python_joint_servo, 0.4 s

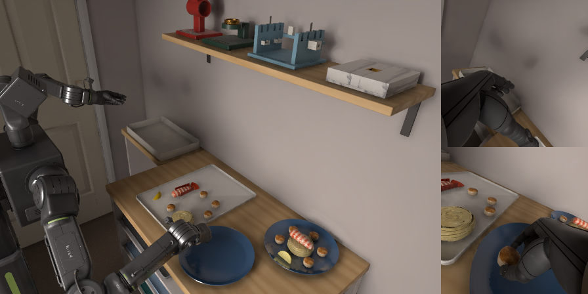R joints -19 53 26 112 76 -61 6, 436 -397 60, 8 37 -92, 100 1 9, 19, tips 13 17 104, 13 59 105, 5 37 56, -8 35 50, -18 34 45. L joints 140 63 -109 143 -125 81 -11, 467 180 395, 76 -54 -36, -54 -84 11, 81, tips 13 10 103, 18 -89 104, 3 -89 105, -11 -90 102, -24 -88 86. Torso joints 667. Base. Camera -47 -1069 903, 57 66 -49, 76 -64 3
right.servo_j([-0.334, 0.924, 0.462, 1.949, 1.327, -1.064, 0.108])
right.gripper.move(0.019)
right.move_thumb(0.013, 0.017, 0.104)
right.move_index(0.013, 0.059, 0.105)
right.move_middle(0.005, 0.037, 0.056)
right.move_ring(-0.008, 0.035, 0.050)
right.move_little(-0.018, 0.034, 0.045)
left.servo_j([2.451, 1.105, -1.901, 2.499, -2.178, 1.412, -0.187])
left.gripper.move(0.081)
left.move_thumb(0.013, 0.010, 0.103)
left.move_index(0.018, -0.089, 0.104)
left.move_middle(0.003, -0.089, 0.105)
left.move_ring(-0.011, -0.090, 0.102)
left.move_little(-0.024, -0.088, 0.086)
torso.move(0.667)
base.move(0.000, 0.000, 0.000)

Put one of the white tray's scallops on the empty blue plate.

right.servo_j([-0.330, 0.902, 0.411, 1.909, 1.309, -1.028, 0.057])
right.gripper.move(0.004)
right.move_thumb(0.013, 0.022, 0.104)
right.move_index(0.013, 0.053, 0.104)
right.move_middle(0.005, 0.037, 0.057)
